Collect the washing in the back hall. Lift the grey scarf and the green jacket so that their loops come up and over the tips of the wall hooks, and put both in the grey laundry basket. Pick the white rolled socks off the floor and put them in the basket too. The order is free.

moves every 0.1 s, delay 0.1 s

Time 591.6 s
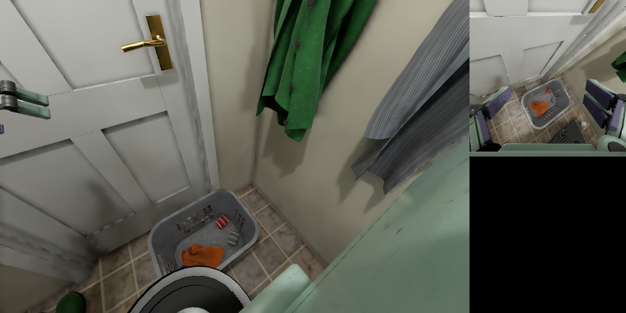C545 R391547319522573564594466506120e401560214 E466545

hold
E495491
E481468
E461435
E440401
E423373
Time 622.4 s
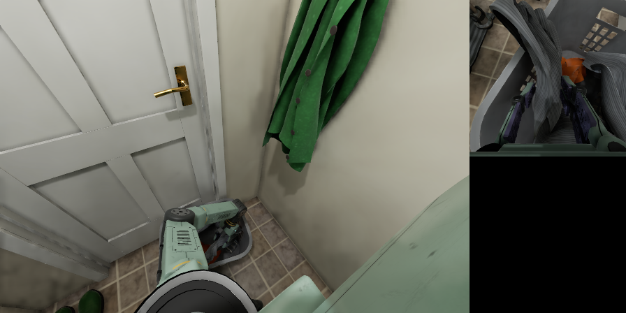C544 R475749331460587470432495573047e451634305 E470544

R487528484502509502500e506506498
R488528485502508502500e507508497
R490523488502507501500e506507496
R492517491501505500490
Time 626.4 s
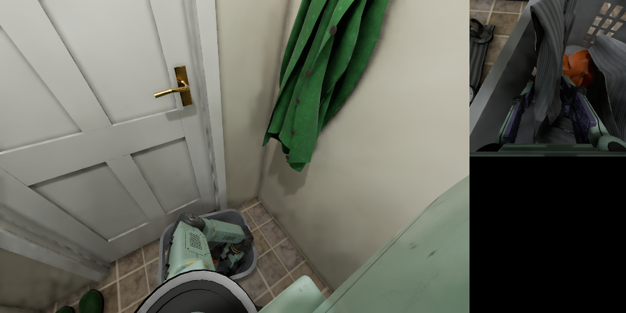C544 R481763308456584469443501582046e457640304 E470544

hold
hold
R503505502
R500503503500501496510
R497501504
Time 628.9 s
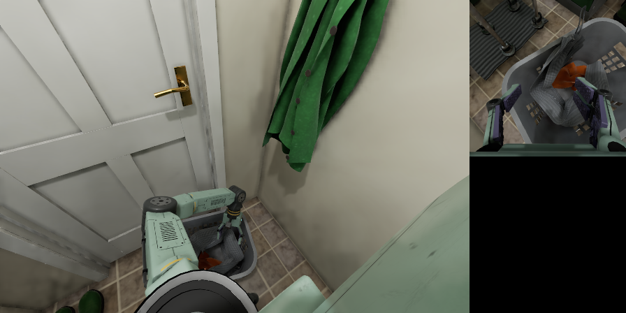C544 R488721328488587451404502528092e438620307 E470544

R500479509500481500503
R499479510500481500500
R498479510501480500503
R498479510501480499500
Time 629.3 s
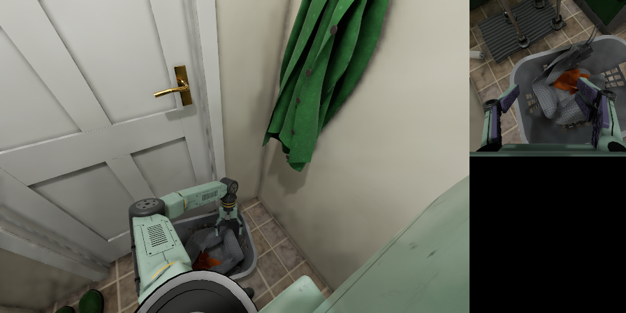C544 R487710332503587451400502496099e430617302 E470544

R499479509500480499504
R499479510500480500500
R499479510500481500503
R498478511500481500500
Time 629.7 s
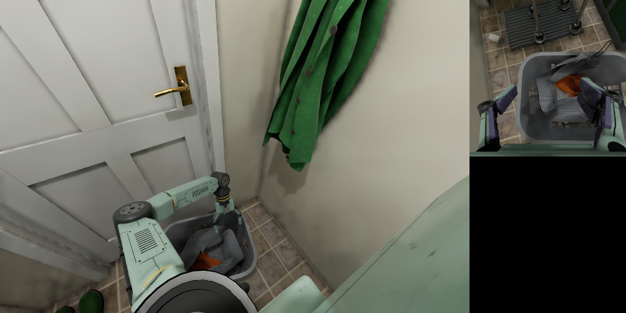C544 R487702336517587454405502468105e424615297 E470544

R498479509500481499500
R499483508500484499500
R499488506500488500500
R500494504500494500500
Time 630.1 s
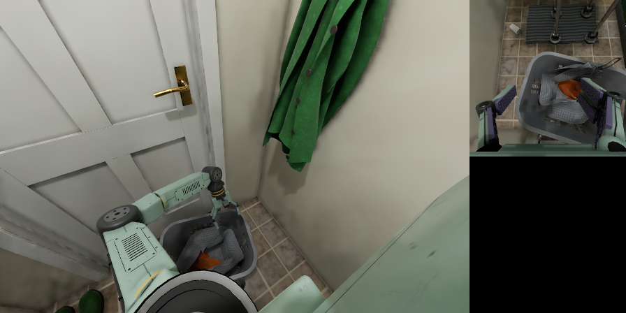C544 R486694340529587460416503446106e419613294 E470544

hold
hold
R500500499
hold
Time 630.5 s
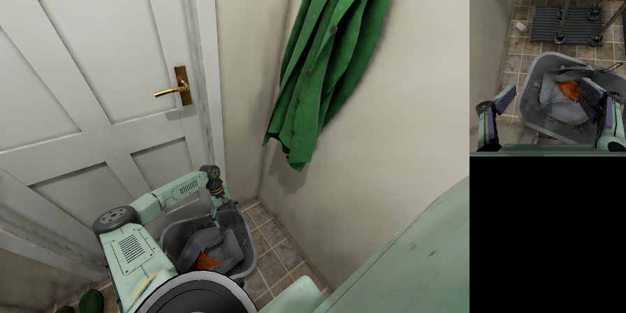C544 R486693341530587461418503443106e419613293 E470544

R500495500e500498498
R499487500e501490499
R500478500e500480499
R500474500e499475500
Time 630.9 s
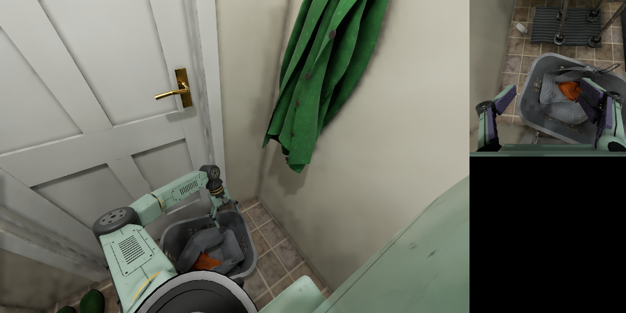C544 R486692340530587461418503443107e419615293 E470544

R500474500e499476500
R500476500e499477500
R500481500e500480500
R500488500e502484500
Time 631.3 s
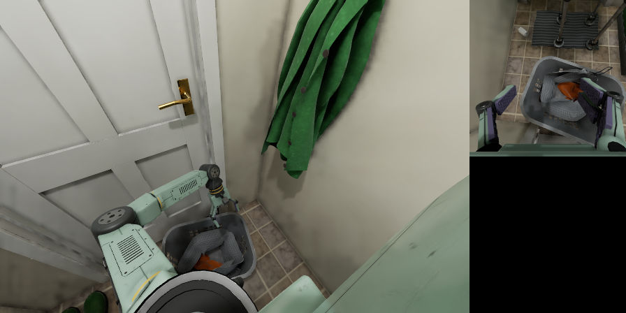C544 R486691340530587461418503443106e419614293 E470544

hold
hold
hold
hold
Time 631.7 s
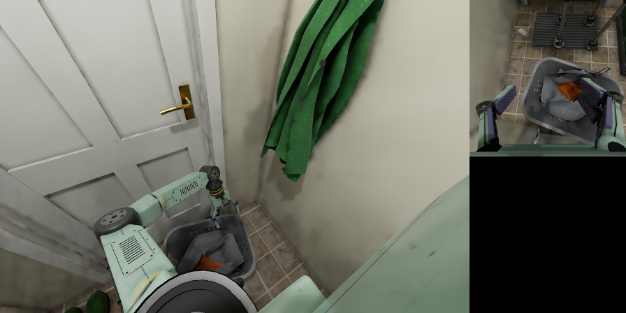C544 R486693340530587461418503444107e419614293 E470544

hold
R500487500499496498503
R499473500497492495504
R498459500495487492500
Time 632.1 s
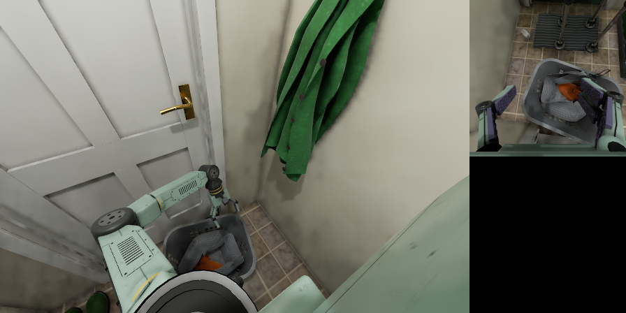C544 R486690340533586461420504441109e418613292 E470544

R499452499494485491500
R499448499493484490500
R499447499493483490504
R498446499493483489500
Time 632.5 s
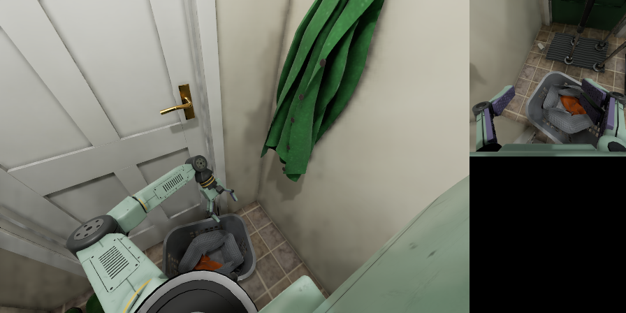C544 R485668340553577465437508422113e411609283 E470544

R499446499493483489500
R499445500493483489500
R500444500493484489503
R502443502494485489500
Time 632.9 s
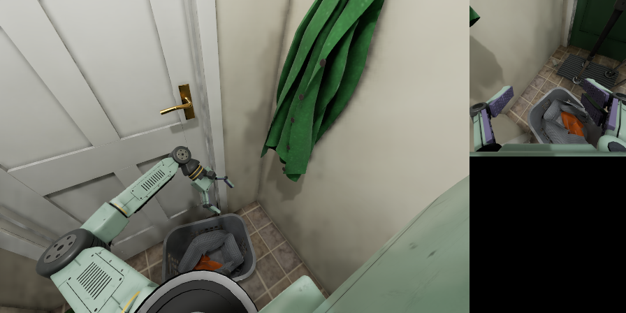C544 R485648340569567472456508410115e407607276 E470544

R504440503494485488500
R506440504495486488500
R507440505496487487500
R510440507497488487500
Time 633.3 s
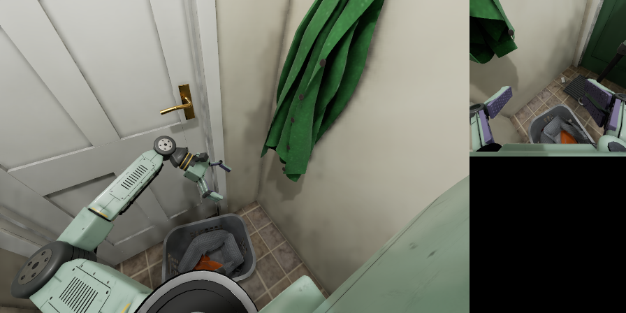C544 R487621341584551485479506403117e403604268 E470544

R511439508497488487500e497494495
R513441508498490488500e498492500
R513441509498491487500e499493502
R515442510499492487500e500494505
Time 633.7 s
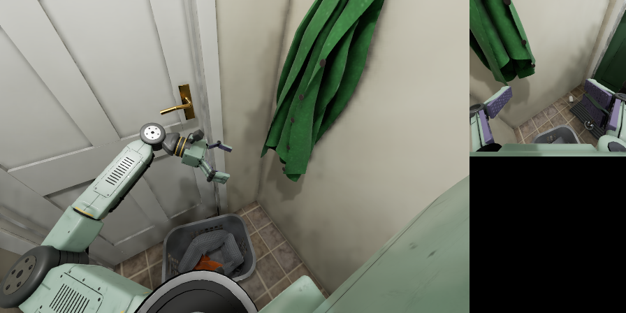C544 R492597345593536496494505400117e402601267 E470544

R516442512500492487500e501492509
R518442512501493488500
R518443512501494488500
R519444513502494488500
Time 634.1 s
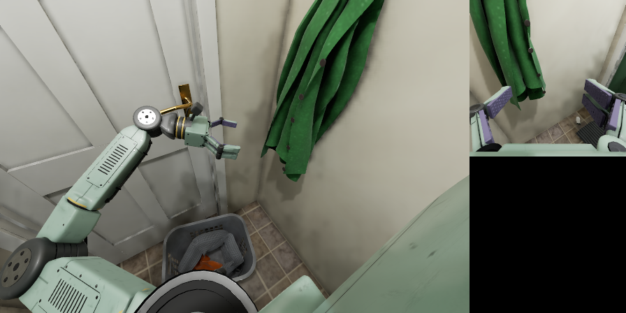C544 R498574349598521506505505400118e402597271 E470544

R520443514502494487500
R520443513502495488500
R520444513502495488500e506486519
R520442514502494488500e507484520
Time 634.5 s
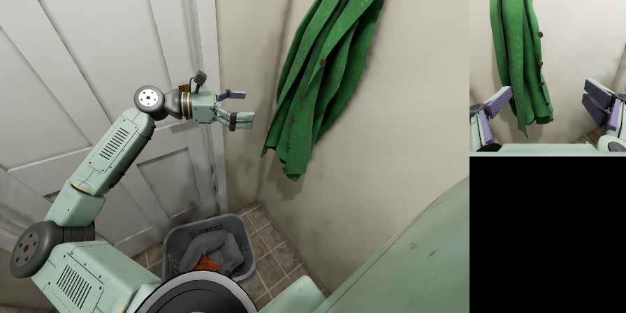C544 R507550354599505513513506401117e405592279 E470544

R519444513502494488500e508484520
R519444513502495488500e508483519
R519445513502495488500
R519443513502494488500
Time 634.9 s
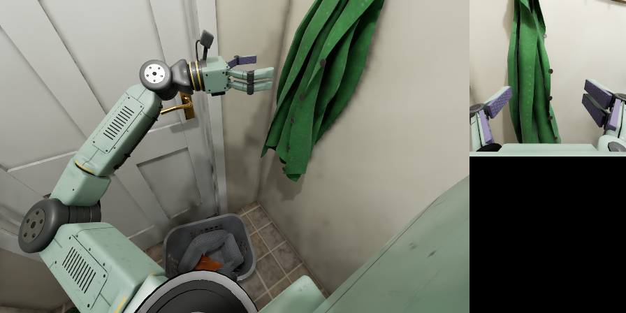C544 R514528359597489520521506402117e408584287 E470544

R519444514502494488500
R519444514502494488500
R519443514502494488500
R519443513502494488500
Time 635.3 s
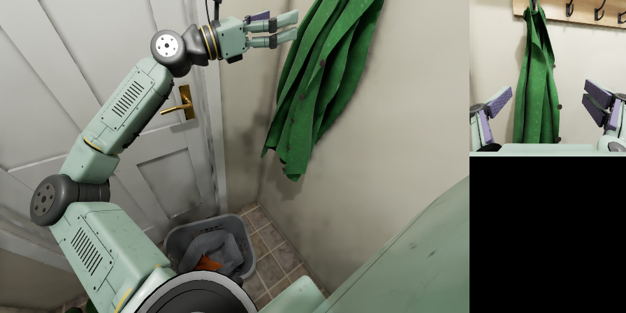C544 R522505365593474527529504404118e414574296 E470544

R519443513503495488500
R519444513502495488500
R519446513502494488500
R515456510502495491500
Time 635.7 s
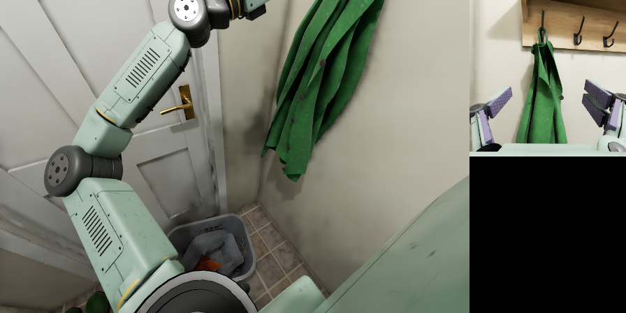C544 R529485369586461531535502406118e420566302 E470544

R511468508501496493500
R505482505
R502494502
hold
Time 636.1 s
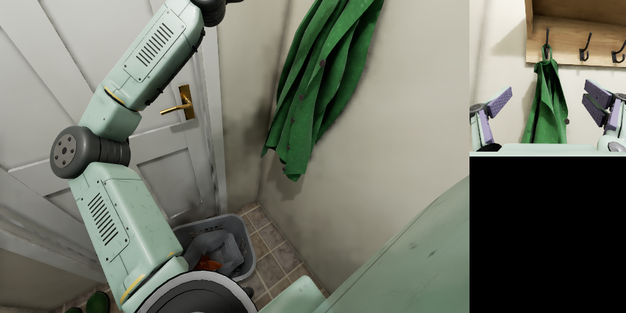C544 R533473372582454534539500408118e427557306 E470544

hold
hold
hold
R508495504
R518490508
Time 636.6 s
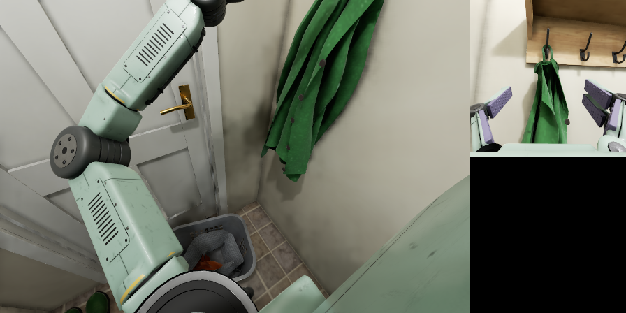C544 R533473372581453535539500408118e428557307 E470544

R529484512501500500500
R533481514
R534481515
R533482514
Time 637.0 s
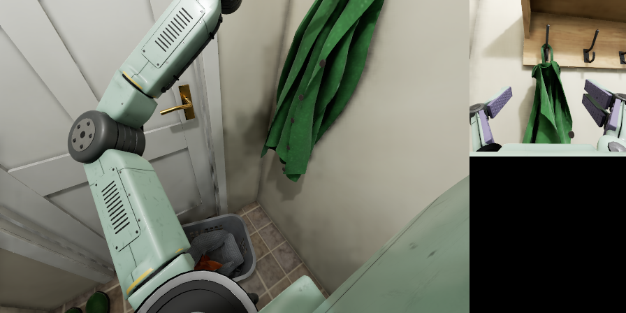C544 R544466377582453534539501408118e440550313 E470544

R527484512500499499500
R522487509
R518489509
R518490508
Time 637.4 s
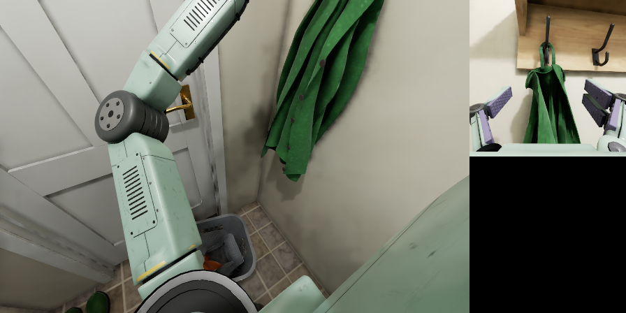C544 R555460381581453534539501408118e450544317 E470544

R515492506
R510494504
R504497502
hold
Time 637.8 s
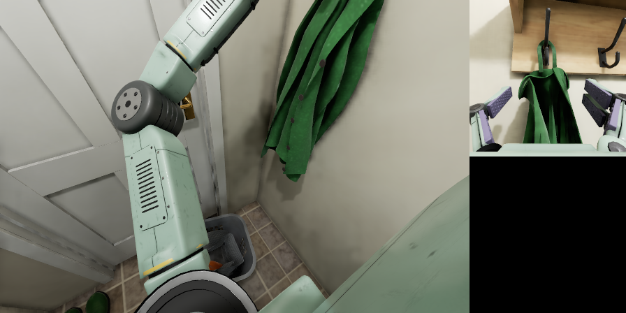C544 R561457384581452534539501408118e456542318 E470544

hold
R500500500500500500460
R500500500500500500460
R500500500500500500460
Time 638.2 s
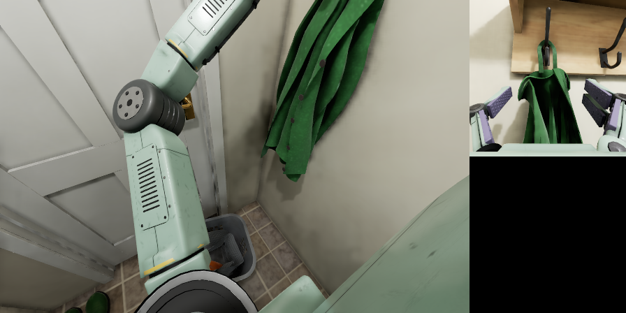C544 R561457384581453534539501408115e456542318 E470544

R500500500500500500460
R500500500500500500460
R500500500500500500460
R500500500500500500460
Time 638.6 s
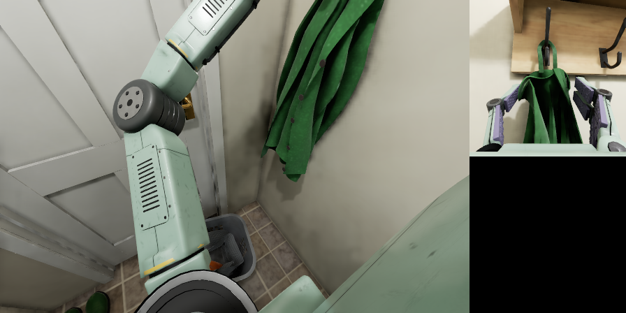C544 R561457384581453534539501408083e456542318 E470544

R500500501500500500460
R500500501500500500490
R500500501500500500490
R500500501500499500490
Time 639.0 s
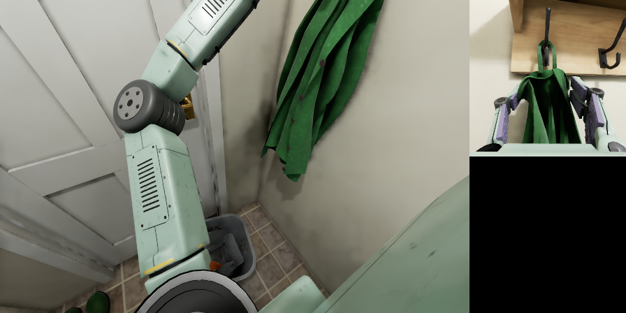C544 R561457384581453534539500408079e456542318 E470544

hold
hold
hold
hold
R496498499499500503500
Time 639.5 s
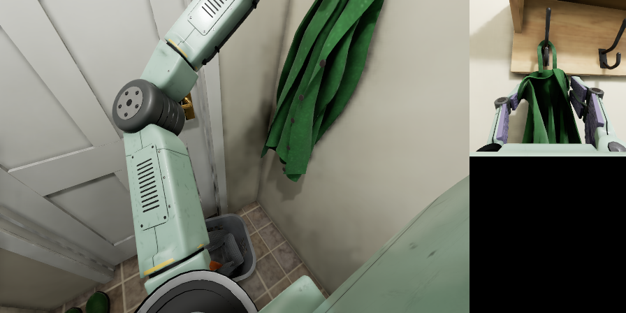C544 R561457384581453534539500408079e456542318 E470544

R491497496497500506500
R485494492495499509500
R481490489494499510500
R479487488495500510500
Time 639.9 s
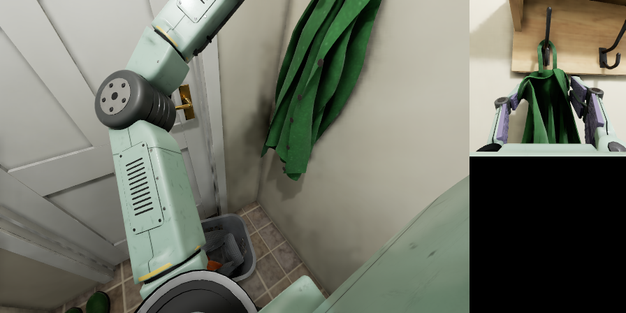C544 R558456382585463537539499408079e451532310 E470544

R479485488495500510500e498481483
R481483489495500510500e506488493
R482482490495500509500e511494500
R483479490497500505500e510496503
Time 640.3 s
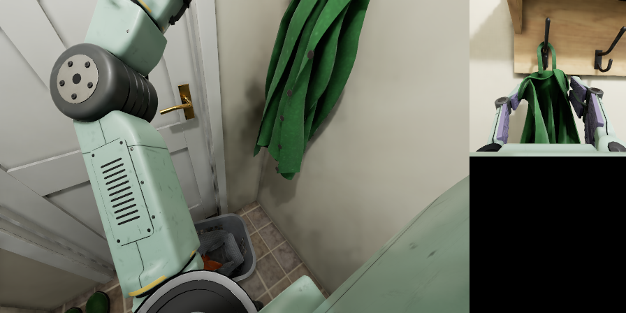C544 R551451378589478539539497408078e452526306 E470544

R484479491e510497503
R486479491500500500500e509498502
R487479491e511498503
R487479491500500500500e512497504
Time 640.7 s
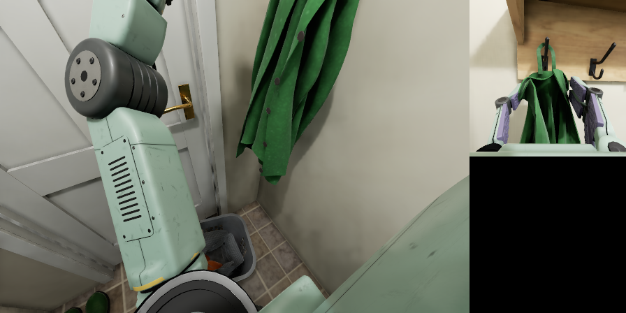C544 R545443375590482540540497408078e456525307 E470544

R489478491e516497504
R490479492e519497504
R490479492e522497504
R491483493e520498504
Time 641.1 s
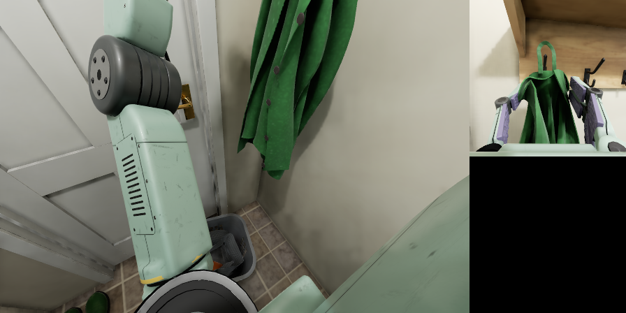C544 R540435372590482540540496408078e463524309 E470544

R494487495e517498503
R497493498e510500501
hold
hold
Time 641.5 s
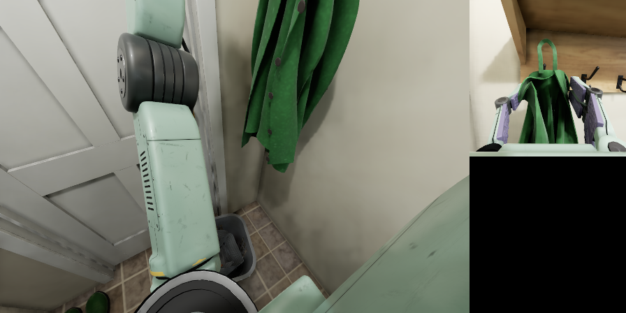C544 R537431370590482540540496408078e468524310 E470544

hold
hold
hold
hold
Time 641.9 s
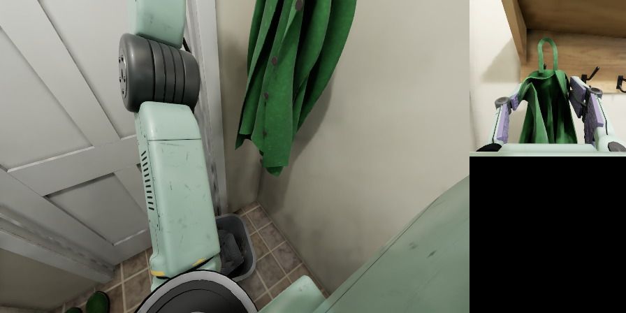C544 R537431370590482540540496408077e467524310 E470544

R500498498
hold
hold
hold
